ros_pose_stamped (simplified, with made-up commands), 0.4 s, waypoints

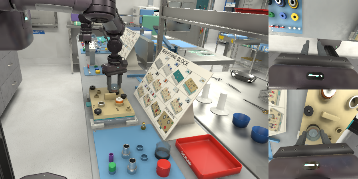R 472 48 934, 0 0 -100, -92 -39 0, 48. L 368 388 1021, 0 0 -100, 0 -100 0, 27. Base. Camera 297 -837 1321, 27 87 -40, 96 -28 6
right_pose: {position: {x: 0.4716, y: 0.0475, z: 0.9345}, orientation: {x: 0.833, y: -0.553, z: -0.001, w: 0.000}}
right_gripper: {position: 0.0479}
left_pose: {position: {x: 0.3678, y: 0.3885, z: 1.0209}, orientation: {x: -1.000, y: -0.001, z: -0.002, w: 0.000}}
left_gripper: {position: 0.0268}
base: {forward: 0.0000, left: 0.0000, turn_left: 0.000}

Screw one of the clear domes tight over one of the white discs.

right_pose: {position: {x: 0.4716, y: 0.0488, z: 0.9340}, orientation: {x: 0.514, y: -0.858, z: 0.000, w: 0.000}}
right_gripper: {position: 0.0433}
left_pose: {position: {x: 0.3680, y: 0.3887, z: 1.0208}, orientation: {x: -1.000, y: -0.001, z: -0.002, w: 0.000}}
base: {forward: 0.0001, left: 0.0001, turn_left: 0.001}
